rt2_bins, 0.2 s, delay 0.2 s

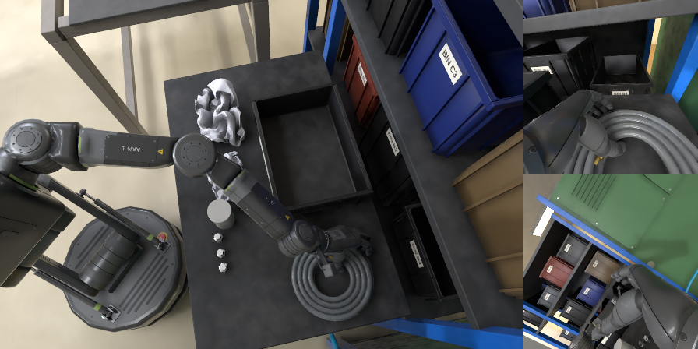R 447 -64 373, -10 98 15, 99 10 3, 96, tips 15 -12 123, 21 106 124, 4 106 125, -13 107 122, -28 104 102. L 756 446 23, 51 -14 -85, -40 -91 -9, 68, tips 15 -5 124, 21 -88 125, 4 -89 125, -12 -89 122, -27 -95 107. Camera 645 242 968, -23 27 -93, 84 55 -5

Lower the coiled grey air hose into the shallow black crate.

0 128 128 128 128 128 128 0 128 128 128 128 128 128 128 128 128 128 128 128 128 128 128 128 128 128 128 128 128 85 128 126 128 128 128 128 128 128 128 128 130 128 128 127 128
